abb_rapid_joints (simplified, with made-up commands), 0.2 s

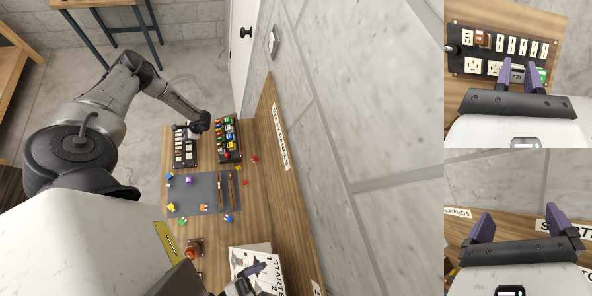R joints -59 -1 -19 135 12 39 138, 196 -156 393, 92 -11 38, -19 -97 17, 94. L joints 46 60 -105 87 70 -73 12, 250 472 79, -51 28 -81, 48 88 1, 26. Torso joints 586. Base. Head 56 69. Camera 191 47 906, 20 30 -93, 83 -56 0
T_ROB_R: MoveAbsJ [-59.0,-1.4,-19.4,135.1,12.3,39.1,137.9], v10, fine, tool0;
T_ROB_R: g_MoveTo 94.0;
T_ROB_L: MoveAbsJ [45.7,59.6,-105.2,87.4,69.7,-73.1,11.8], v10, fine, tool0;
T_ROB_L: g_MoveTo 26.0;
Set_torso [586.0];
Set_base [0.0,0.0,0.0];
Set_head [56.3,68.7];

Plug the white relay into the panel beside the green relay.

T_ROB_L: MoveAbsJ [45.4,59.2,-105.1,86.9,69.7,-72.9,11.7], v10, fine, tool0;
T_ROB_L: g_MoveTo 19.3;
Set_head [56.2,68.7];
